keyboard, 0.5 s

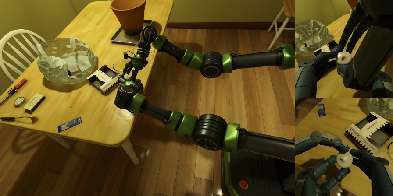R -189 614 635, -67 73 -13, -22 -3 97, 29, tips 0 -23 145, 12 21 146, -12 24 147. L -189 618 628, -41 32 85, 87 42 26, 31, tips 0 25 146, 12 -22 147, -12 -22 147. Camera 1473, -10 78 62, 99 13 0

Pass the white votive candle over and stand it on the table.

R> d1 z4 thumb 0 -12 3 index 0 10 2 middle 0 13 3 L> x17 thumb 0 -8 -4 index 0 4 -2 middle 0 4 -2
